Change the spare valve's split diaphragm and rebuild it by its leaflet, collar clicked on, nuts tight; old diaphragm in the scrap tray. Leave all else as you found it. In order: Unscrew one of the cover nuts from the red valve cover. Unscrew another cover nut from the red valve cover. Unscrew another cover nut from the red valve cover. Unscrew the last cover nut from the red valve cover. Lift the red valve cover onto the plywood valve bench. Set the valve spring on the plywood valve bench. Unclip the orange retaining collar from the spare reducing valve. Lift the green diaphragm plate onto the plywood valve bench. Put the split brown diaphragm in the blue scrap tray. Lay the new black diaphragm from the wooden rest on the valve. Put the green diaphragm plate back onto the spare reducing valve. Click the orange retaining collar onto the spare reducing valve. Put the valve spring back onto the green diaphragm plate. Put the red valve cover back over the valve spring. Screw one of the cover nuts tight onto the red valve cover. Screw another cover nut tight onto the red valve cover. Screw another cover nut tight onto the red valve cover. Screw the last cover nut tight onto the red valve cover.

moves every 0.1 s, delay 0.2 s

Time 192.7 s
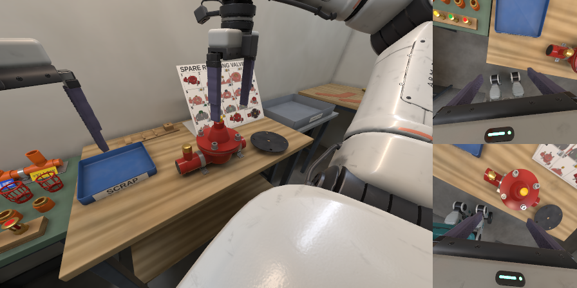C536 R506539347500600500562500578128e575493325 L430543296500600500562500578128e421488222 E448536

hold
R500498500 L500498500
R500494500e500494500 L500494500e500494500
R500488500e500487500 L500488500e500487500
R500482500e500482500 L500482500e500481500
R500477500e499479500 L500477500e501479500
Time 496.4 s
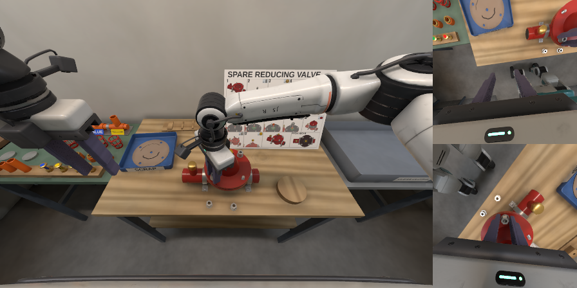C548 R494611315500600500440500580027e567527305 L429573298500600500600500499055e366527262 E500548

R501500501500442500500
R500500501501442500500
R500500500501441500500
R500500499500441500500
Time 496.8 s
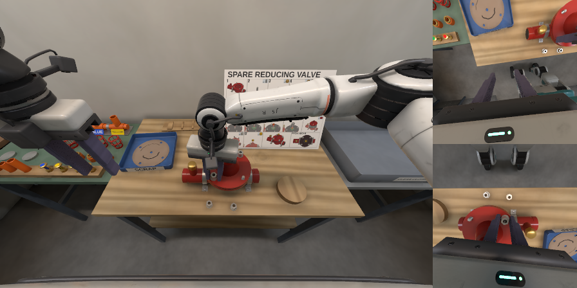C548 R494611315500600500400500505027e567529305 L429573298500600500600500499055e366527262 E500548

R500500500499442500500e500500500
R500500500500442500500
R500500500500442500500
R500500500500442500500
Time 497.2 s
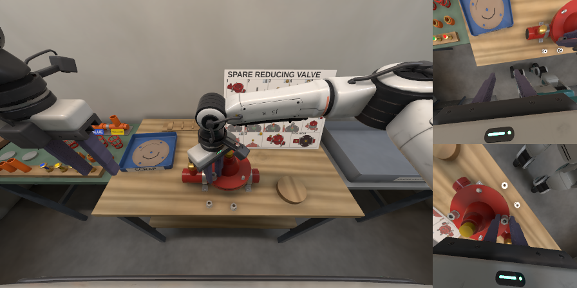C548 R494611315500600500432500427027e567529305 L429573298500600500600500499055e366527262 E500548

R500500501500442500500
R500500500500442500500
R500500500500442500500
R500500500500442500500
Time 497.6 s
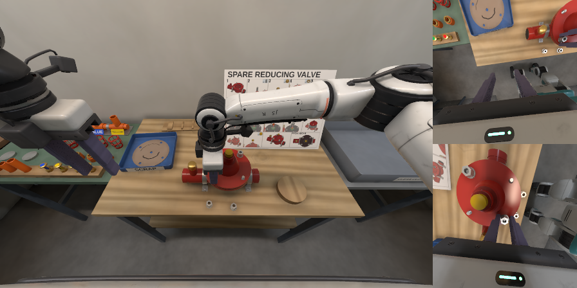C548 R494611315500600500512500401027e567530305 L429573298500600500600500499055e366527262 E500548

R500500500500441500500
R500500500500441500500e499498500
R500500500500442500500
R500500500500442500500
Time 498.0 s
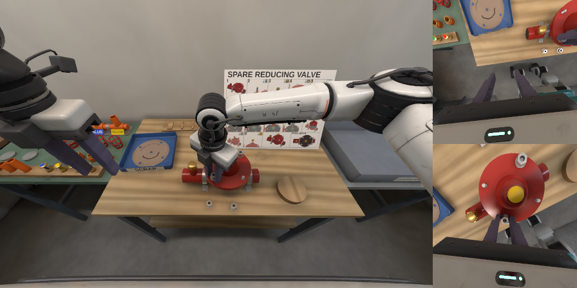C548 R494611315500600500584500446027e567532305 L429573298500600500600500499055e366527262 E500548

R500500500500442500500
R500500500500442500500
R500500500500443499500
R500500500500461499500
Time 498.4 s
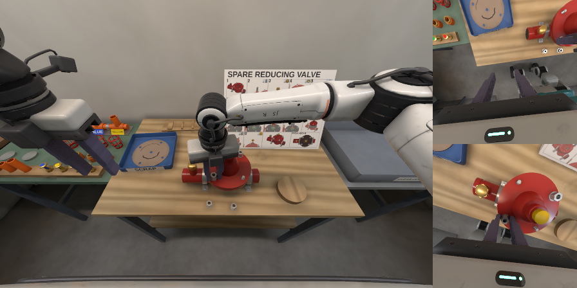C548 R494611315499600500596500529027e568532305 L429573298500600500600500499055e366527262 E500548

R500500500500484500500
hold
hold
R500500500500501500473
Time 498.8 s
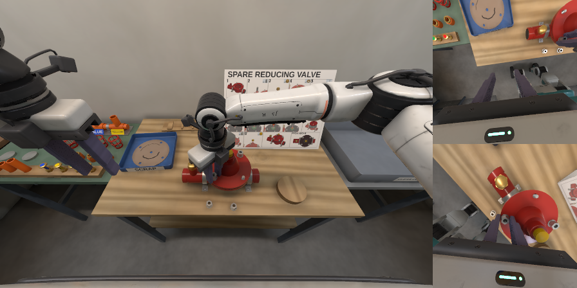C548 R494611315500600500572500569027e568532305 L429573298500600500600500499055e366527262 E500548

hold
hold
hold
R500500500500501500500
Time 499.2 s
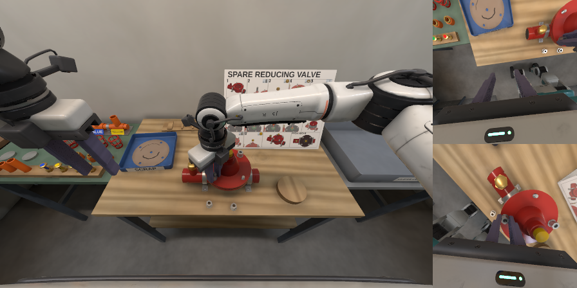C548 R494611315500600500573500569018e568532305 L429573298500600500600500499055e366527262 E500548

R500500500500519500500
R500500500500543500500
R500500500500556500500e499496500
R500500500500558500500
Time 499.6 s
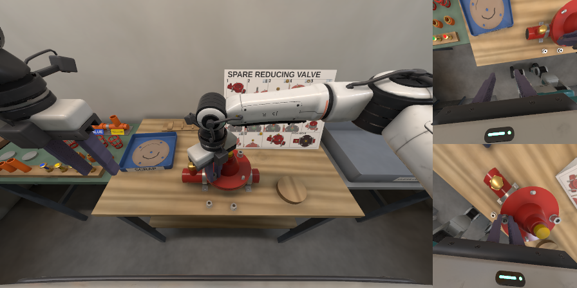C548 R494611315500600500580500560018e568532305 L429573298500600500600500499055e366527262 E500548

R500500500500558500500
R500500500500558500500
R500500500500559500500
R501500500500559500500
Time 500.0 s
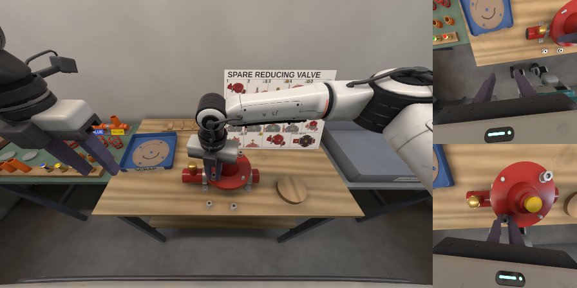C548 R494611315500600500598500480018e567531305 L429574298500600500600500499055e366527262 E500548

R501500500500558500500
R501500499500558500500e498496500
R501500499500559500500
R501500499500559500500
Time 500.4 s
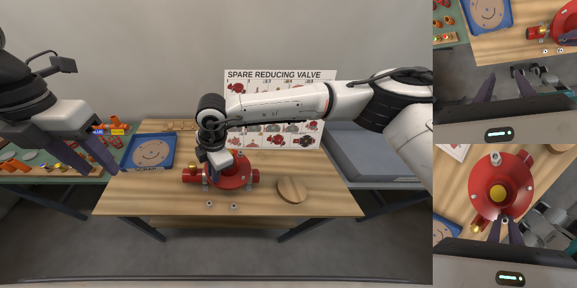C548 R494611315500600500538500407018e567531305 L429574298500600500600500499055e366527262 E500548

R501500499500558500500
R501500499500558500500
R501500499500558500500
R501500499500558500500e499496500
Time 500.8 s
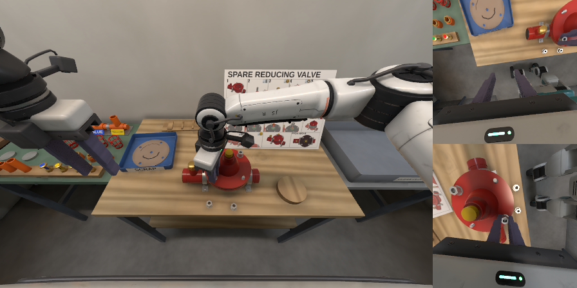C548 R494611315500600500453500412018e567530305 L429574298500600500600500499055e366527262 E500548

R501500498500559500500
R501500498500559500500
R501500498500558500500
R500500498500558500500e500494499
